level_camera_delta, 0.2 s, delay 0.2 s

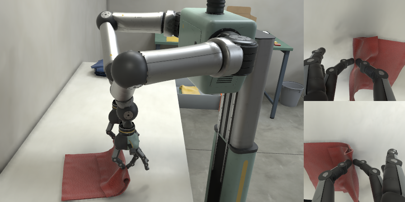R -111 725 1193, 0 100 0, 97 0 22, 1, tips 0 -15 143, 23 87 142, 0 3 146, -23 78 145. L -66 725 995, -1 100 -1, -97 -1 -24, 0, tips 0 12 143, 23 -78 145, 0 -6 145, -23 -87 142. Base. Camera 1625, 2 41 91, 100 -5 0

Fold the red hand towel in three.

R537532508500500500499t500523489i500503498m500463472r500499500 L537531509500500500499t500477488i500500500m500534476r500498499
